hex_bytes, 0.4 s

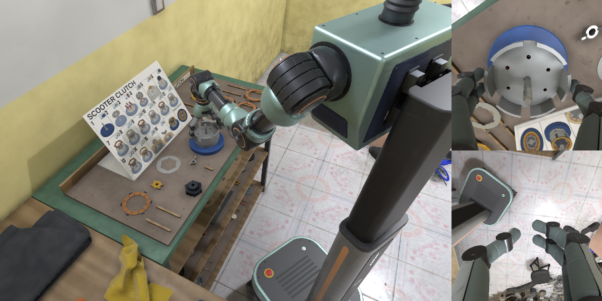R 450 783 992, 0 100 1, 29 -1 96, 16, tips 0 -17 146, 12 16 147, -12 16 147. L -92 855 964, 1 100 0, -83 0 -55, 116, tips 0 67 145, 12 -65 147, -12 -66 147. Base. Camera 940, -1 71 70, 100 1 0

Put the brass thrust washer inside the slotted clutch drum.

800800800800800800E028008008008008008008008008008308116F47FF80087122E8007A57FF800827800800836801800800800
